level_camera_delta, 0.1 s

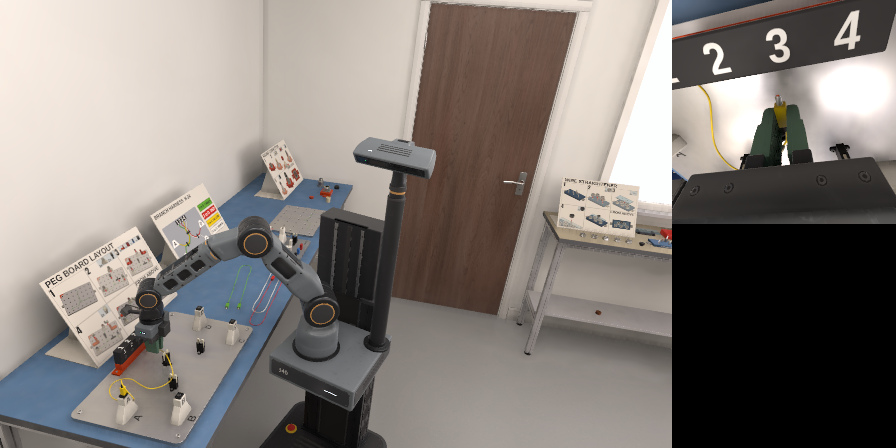R -481 921 1075, -3 100 1, 20 0 98, 10. Base. Camera 987, 3 41 91, 100 -7 0

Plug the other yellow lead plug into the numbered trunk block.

R487498512500500501490 B500500500
